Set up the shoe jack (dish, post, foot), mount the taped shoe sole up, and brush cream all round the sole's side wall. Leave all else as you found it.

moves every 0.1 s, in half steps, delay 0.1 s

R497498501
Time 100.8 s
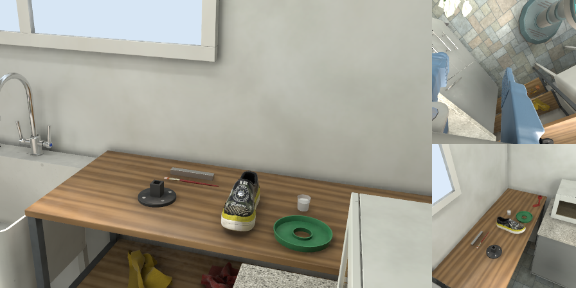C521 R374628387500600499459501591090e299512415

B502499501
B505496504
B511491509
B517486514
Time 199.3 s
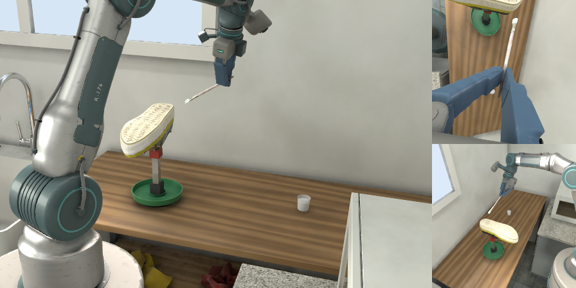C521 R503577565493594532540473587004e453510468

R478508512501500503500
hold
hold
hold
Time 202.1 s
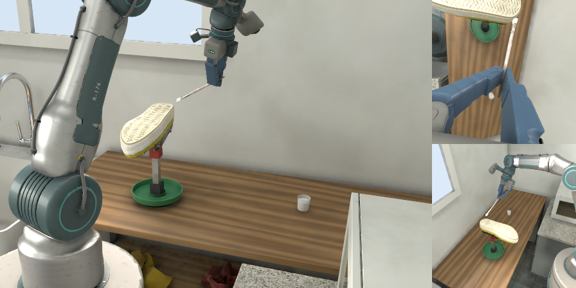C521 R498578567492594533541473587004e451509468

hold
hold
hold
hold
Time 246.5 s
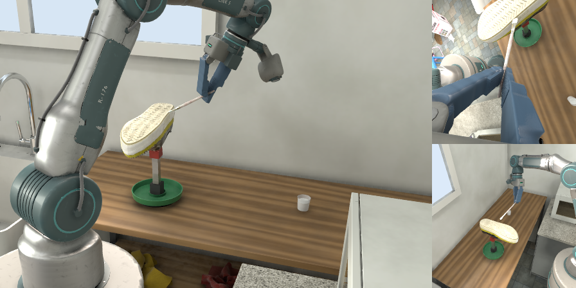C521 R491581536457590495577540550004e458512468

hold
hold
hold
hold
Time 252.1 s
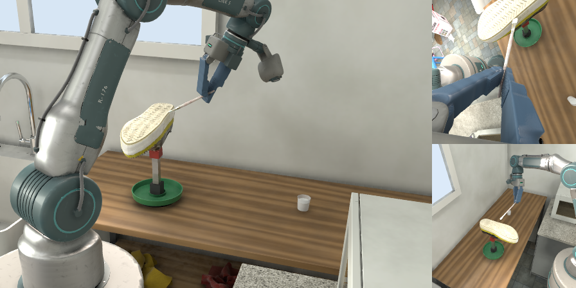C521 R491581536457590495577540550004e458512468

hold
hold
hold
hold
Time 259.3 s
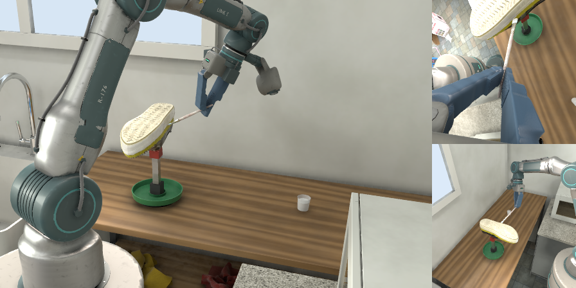C521 R489591535458591496578539548004e456511467

R476492475
R482498460
R488500455
R488502455
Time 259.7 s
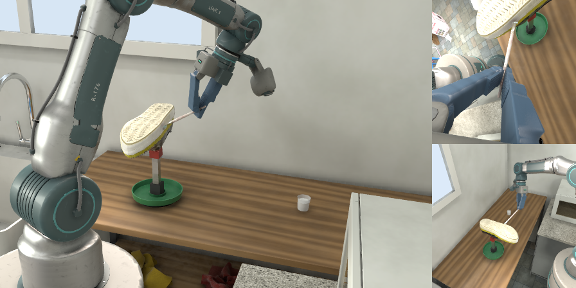C521 R486590529458591496579538549004e453508463

R490502460498500499500
R489498469
R492490483
R496482495
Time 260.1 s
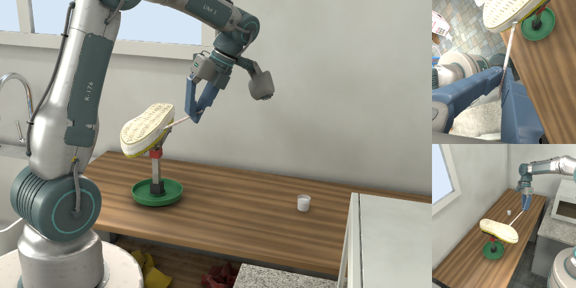C521 R484590522459591496579538548004e450506457

R500480507
R502484515
R505490529
R506494539
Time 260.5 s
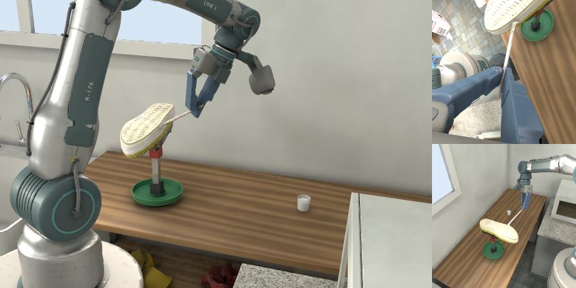C521 R485587524459591495579538548004e450506458

R508494543
R508494543
R507494542
R505494544
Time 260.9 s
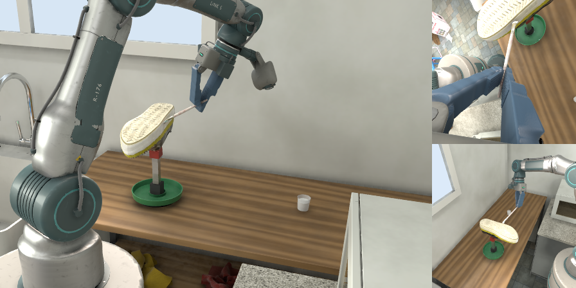C521 R487586535459591495579538548004e455510466

R505494544
R507494542
R507494542
R507494542
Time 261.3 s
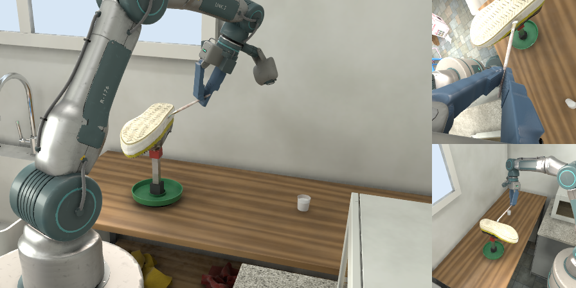C521 R489585544459591495579538548004e458513471

R505496536
R503498528
R501504517
R498514503
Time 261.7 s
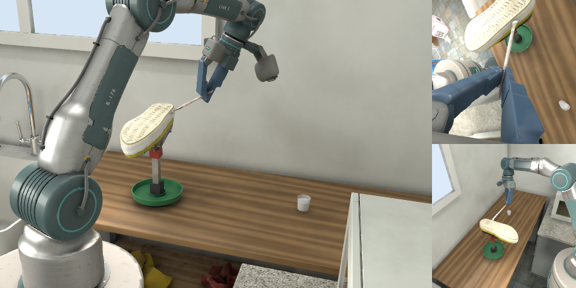C521 R490585551459591495579538548004e461517478

R496514491
R494510480
R490504468
R489502458
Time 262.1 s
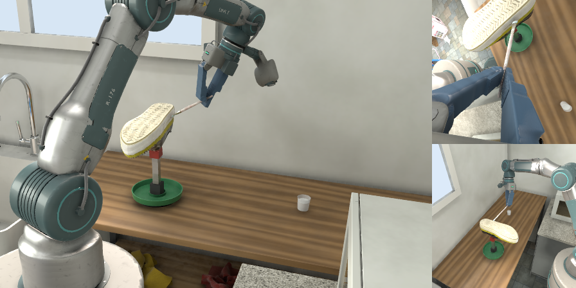C521 R490588549459591496579538548004e461517477

R489502453
R489502453
R488500455
R490500456
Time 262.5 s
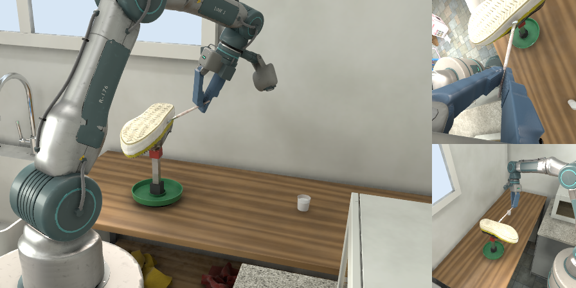C521 R488589539459591496579538548004e457512470

R503504466
R516506479
R517496492
R510480499
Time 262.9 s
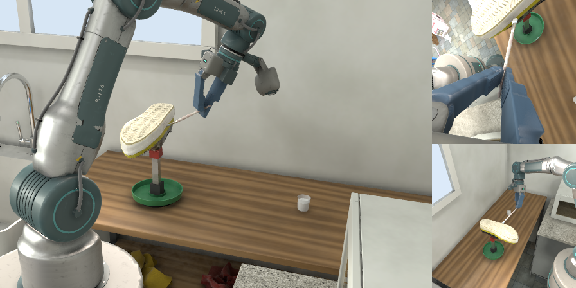C521 R490590533459591496579538548004e456510466

R502464504
R498458506
R497464505
R498476503
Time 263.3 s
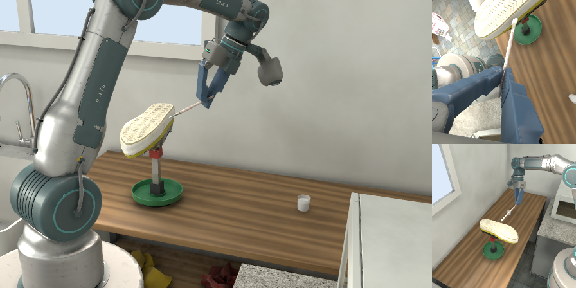C521 R491583535459591496579538548004e456510466

R497488501
hold
hold
hold
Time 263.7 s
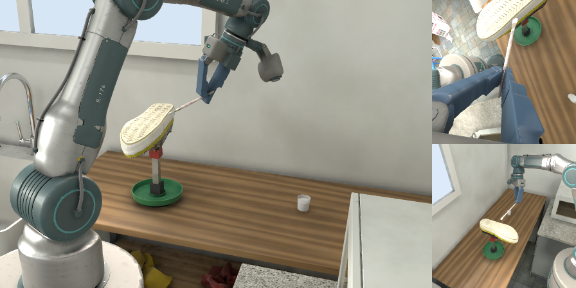C521 R491581535459591496579538548004e456510466

hold
hold
hold
hold
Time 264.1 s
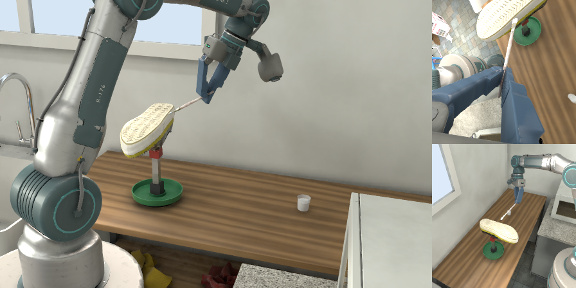C521 R491581535459591496579538548004e456510466

hold
hold
hold
hold
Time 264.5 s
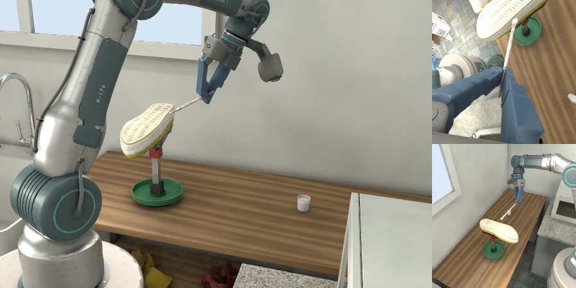C521 R491581535459591496579538548004e456510466

hold
hold
hold
hold
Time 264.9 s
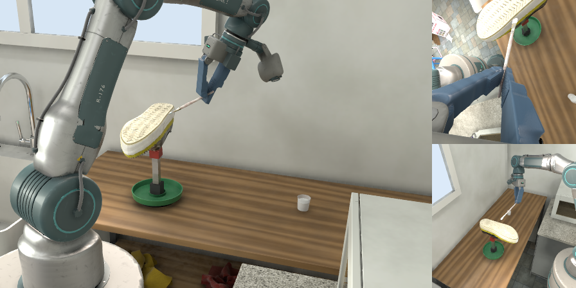C521 R491581535459591496579538548004e456510466

hold
hold
hold
hold
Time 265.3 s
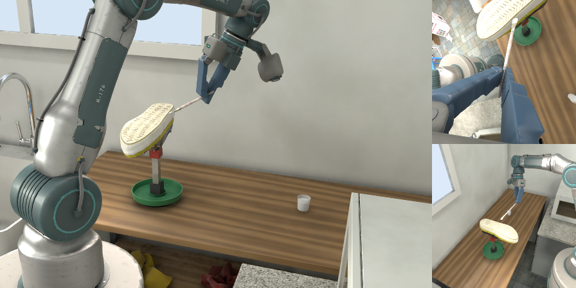C521 R491581535459591496579538548004e456510466

hold
hold
hold
hold
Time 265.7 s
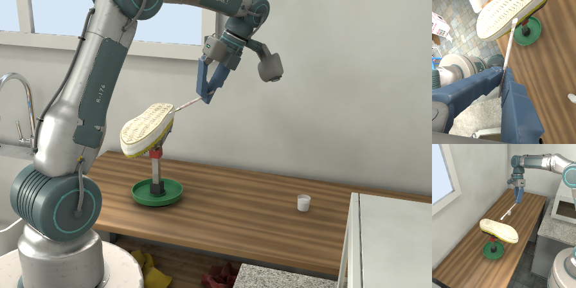C521 R491581535459591496579538548004e456510466

hold
hold
hold
hold
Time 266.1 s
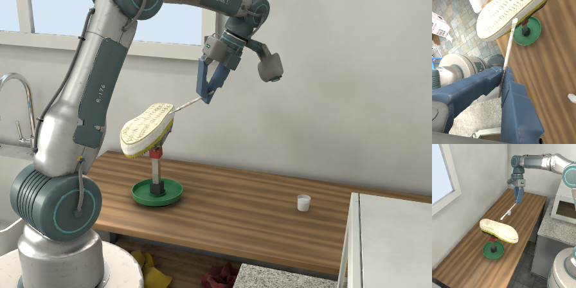C521 R491581535459591496579538548004e456510466

hold
hold
hold
hold
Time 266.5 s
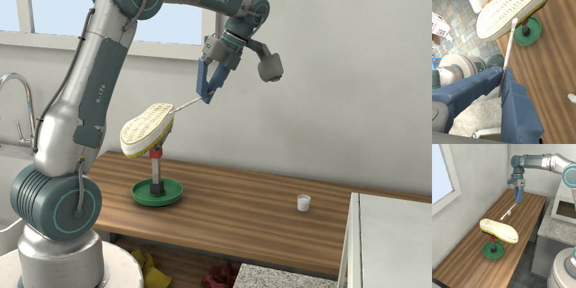C521 R491581535459591496579538548004e456510466

hold
hold
hold
hold
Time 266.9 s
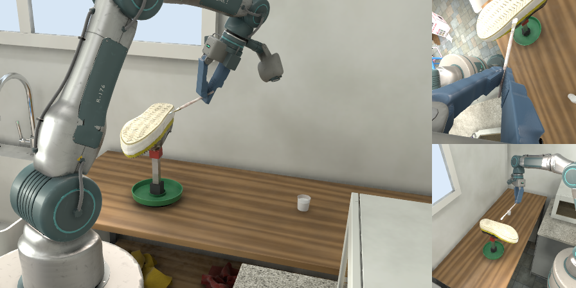C521 R491581535459591496579538548004e456510466

hold
hold
hold
hold
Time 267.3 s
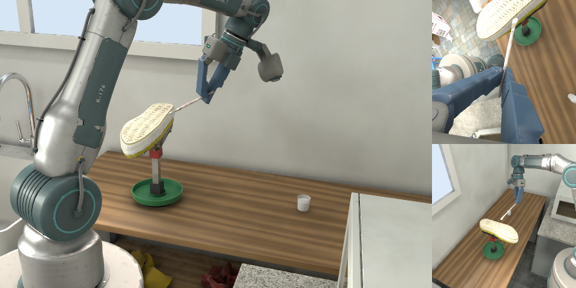C521 R491581535459591496579538548004e456510466

hold
hold
hold
hold
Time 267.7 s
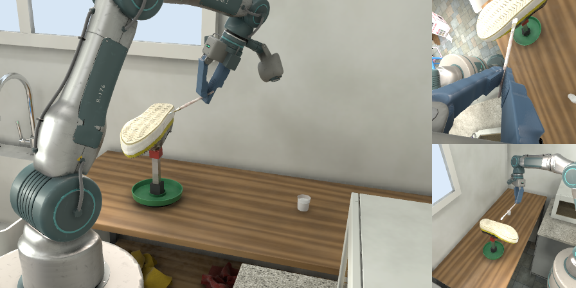C521 R491581535459591496579538548004e456510466

hold
hold
hold
hold
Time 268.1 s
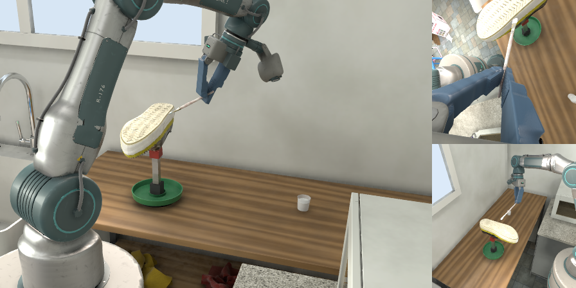C521 R491581535459591496579538548004e456510466

hold
hold
hold
hold
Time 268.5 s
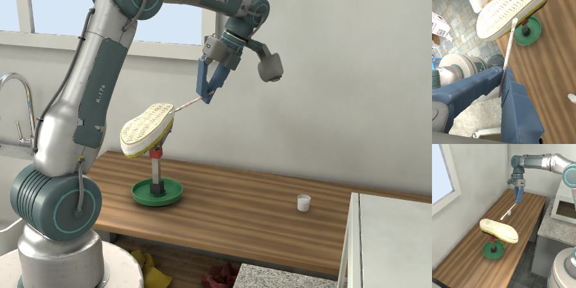C521 R491581535459591496579538548004e456510466

hold
hold
hold
hold
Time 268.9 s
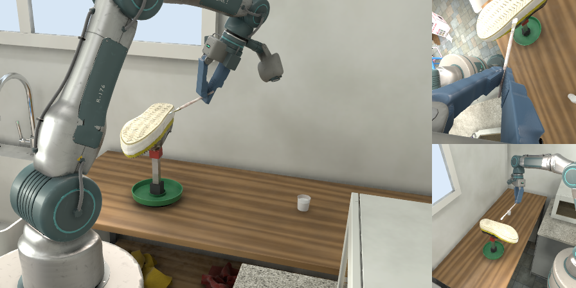C521 R491581535459591496579538548004e456510466

hold
hold
hold
hold
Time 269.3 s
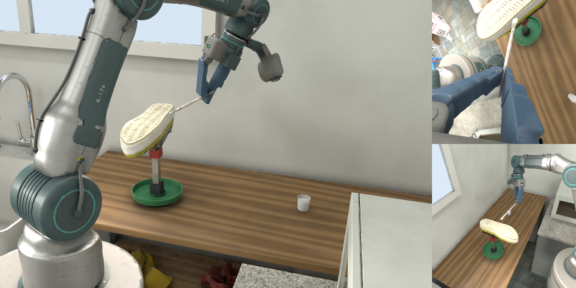C521 R491581535459591496579538548004e456510466

hold
hold
hold
hold
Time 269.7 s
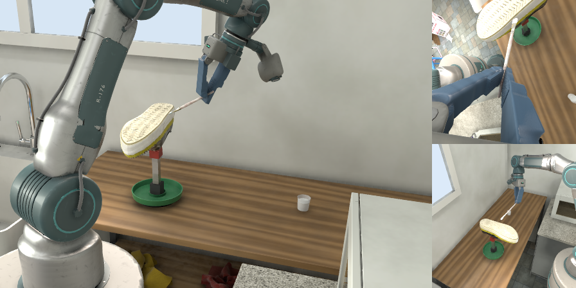C521 R491581535459591496579538548004e456510466

hold
hold
hold
hold
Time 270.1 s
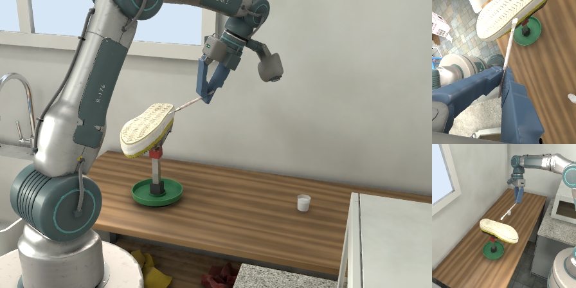C521 R491581535459591496579538548004e456510466

hold
hold
hold
hold
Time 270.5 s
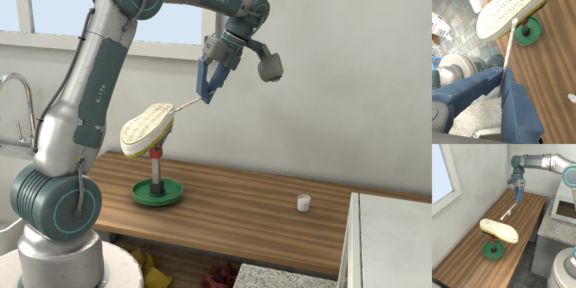C521 R491581535459591496579538548004e456510466

hold
hold
hold
hold
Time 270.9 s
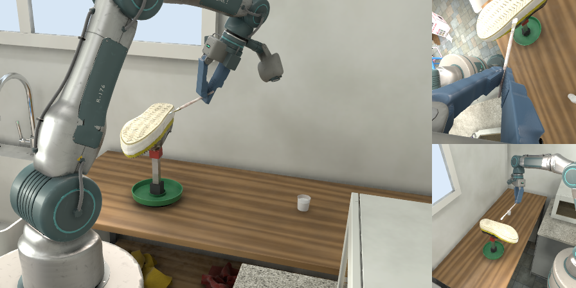C521 R491581535459591496579538548004e456510466

hold
hold
hold
hold
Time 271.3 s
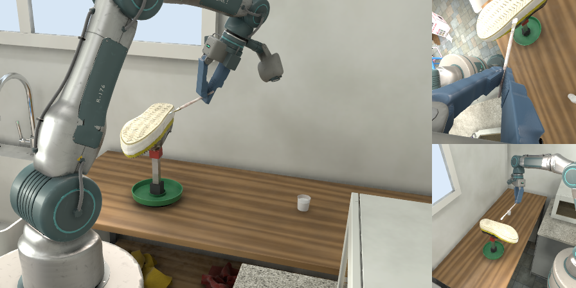C521 R491581535459591496579538548004e456510466

hold
hold
hold
hold
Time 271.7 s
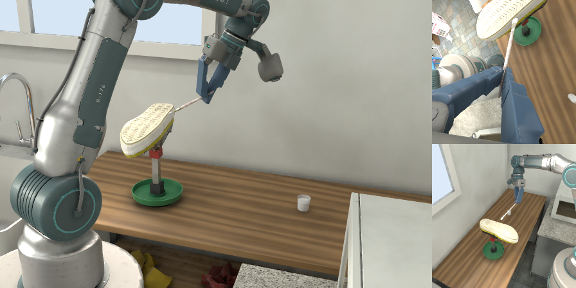C521 R491581535459591496579538548004e456510466

hold
hold
hold
hold
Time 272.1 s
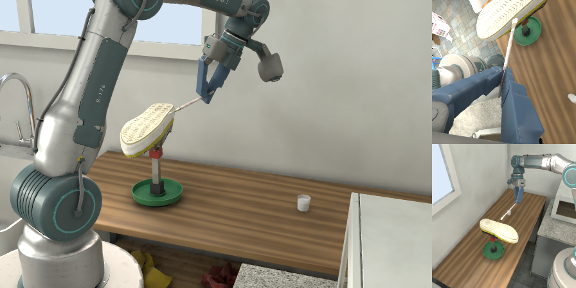C521 R491581535459591496579538548004e456510466

hold
hold
hold
hold
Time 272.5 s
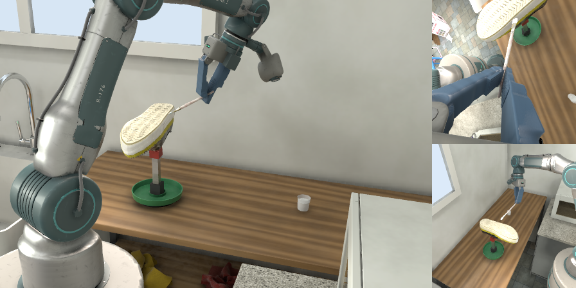C521 R491581535459591496579538548004e456510466

hold
hold
hold
hold
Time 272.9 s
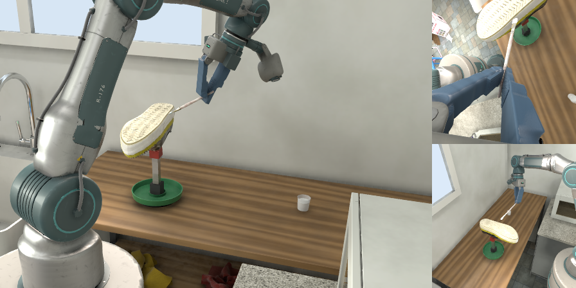C521 R491581535459591496579538548004e456510466

hold
hold
hold
hold
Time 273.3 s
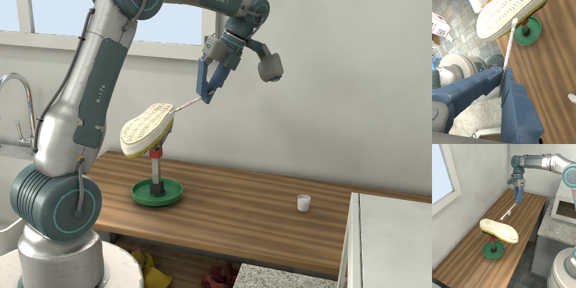C521 R491581535459591496579538548004e456510466

hold
hold
hold
hold
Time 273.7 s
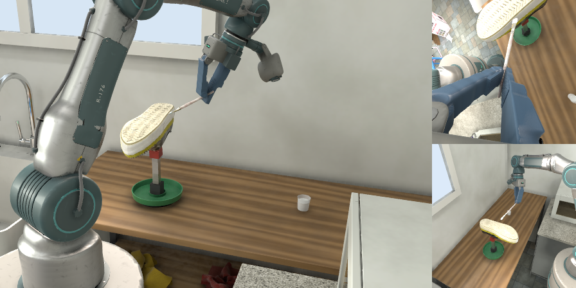C521 R491581535459591496579538548004e456510466

hold
hold
hold
hold
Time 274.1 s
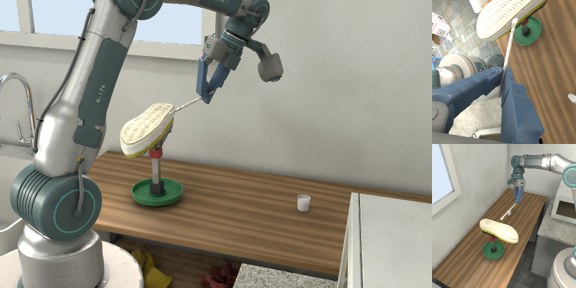C521 R491581535459591496579538548004e456510466

hold
hold
hold
hold
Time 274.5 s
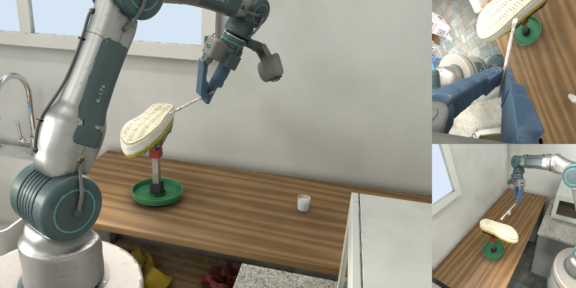C521 R491581535459591496579538548004e456510466

hold
hold
hold
hold
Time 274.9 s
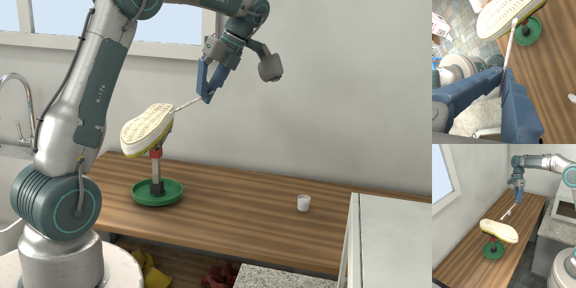C521 R491581535459591496579538548004e456510466

hold
hold
hold
hold
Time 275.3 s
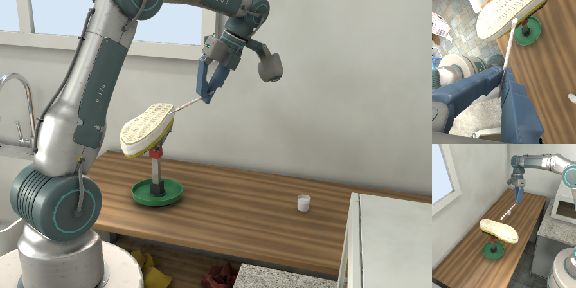C521 R491581535459591496579538548004e456510466

hold
hold
hold
hold
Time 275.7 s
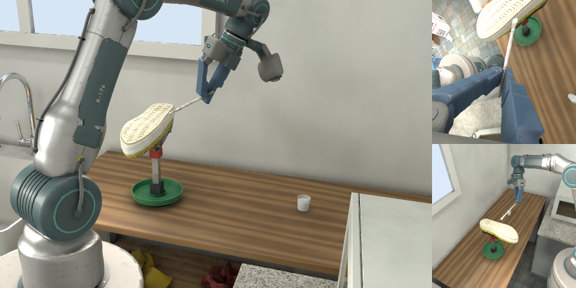C521 R491581535459591496579538548004e456510466

hold
hold
hold
hold
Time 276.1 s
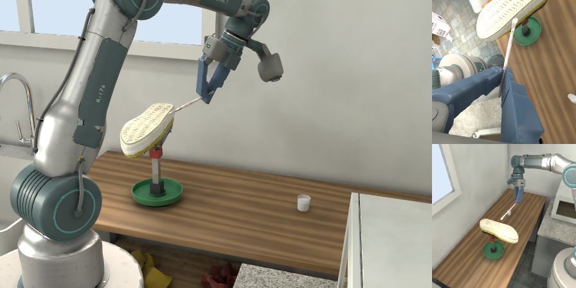C521 R491581535459591496579538548004e456510466

hold
hold
hold
hold
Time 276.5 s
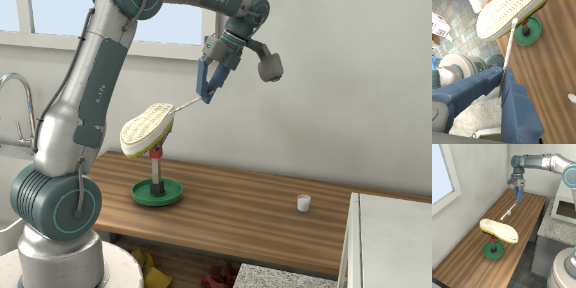C521 R491581535459591496579538548004e456510466

hold
hold
hold
hold
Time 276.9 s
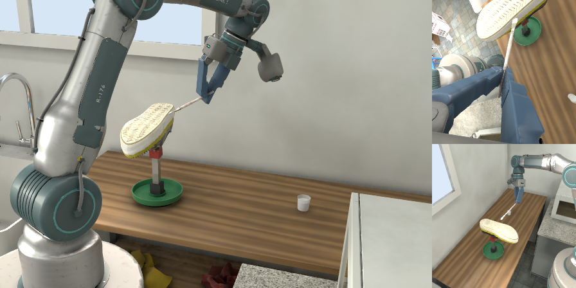C521 R491581535459591496579538548004e456510466

hold
hold
hold
hold
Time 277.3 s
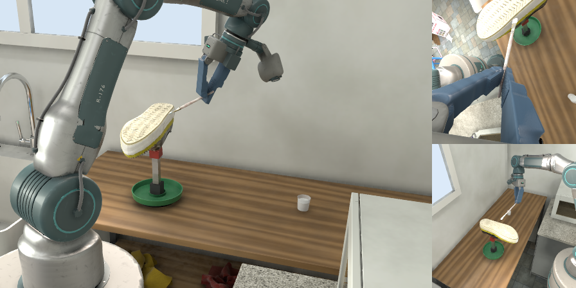C521 R491581535459591496579538548004e456510466

hold
hold
hold
hold
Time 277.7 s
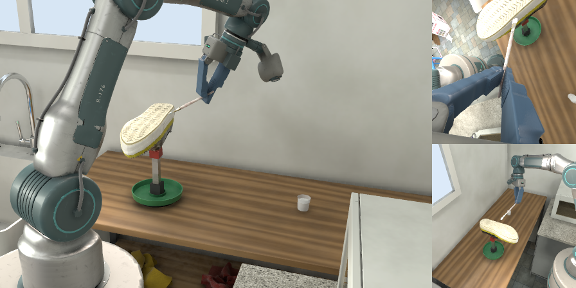C521 R491581535459591496579538548004e456510466

hold
hold
hold
hold
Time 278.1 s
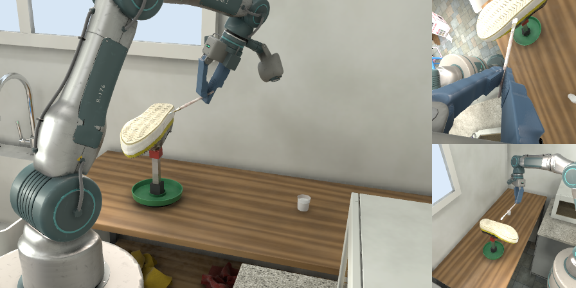C521 R491581535459591496579538548004e456510466

hold
hold
hold
hold
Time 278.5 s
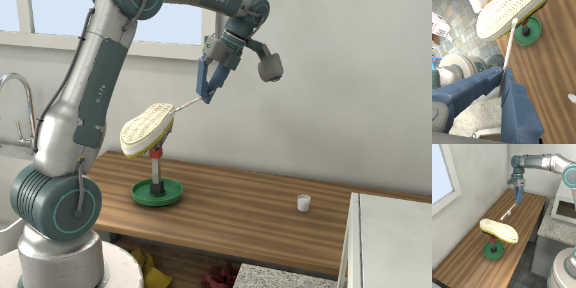C521 R491581535459591496579538548004e456510466

hold
hold
hold
hold
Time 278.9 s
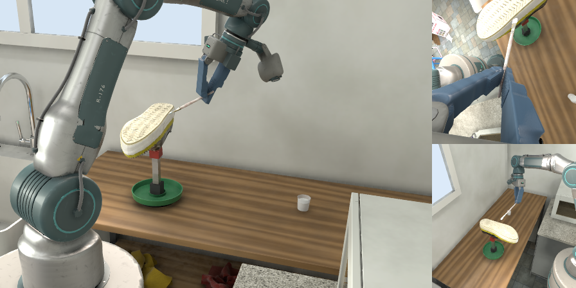C521 R491581535459591496579538548004e456510466

hold
hold
hold
R513504506
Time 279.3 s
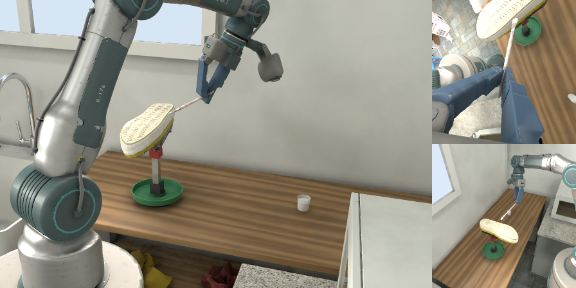C521 R491581535459591496579538548004e456510466

R531514515499500494500
R555526525495496485500
R574536533493490474500
R586542536487480461500
